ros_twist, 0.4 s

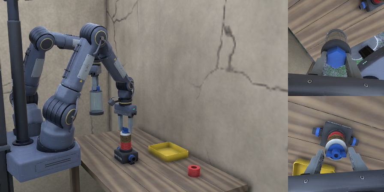R 411 -183 163, 0 0 -100, -16 99 0, 53. L 412 81 341, 0 0 -100, -72 -70 0, 37. Base. Camera -491 -1358 589, 65 74 -18, 75 -66 -1

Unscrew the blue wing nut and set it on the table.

right_twist: {linear: {x: 0.000, y: 0.000, z: 0.000}, angular: {x: 0.00, y: 0.01, z: -2.24}}
right_gripper: {position: 0.053}
left_twist: {linear: {x: 0.000, y: 0.000, z: 0.000}, angular: {x: 0.00, y: 0.00, z: 0.00}}
left_gripper: {position: 0.027}
cmd_vel: {linear: {x: 0.000, y: 0.000}, angular: {z: 0.000}}
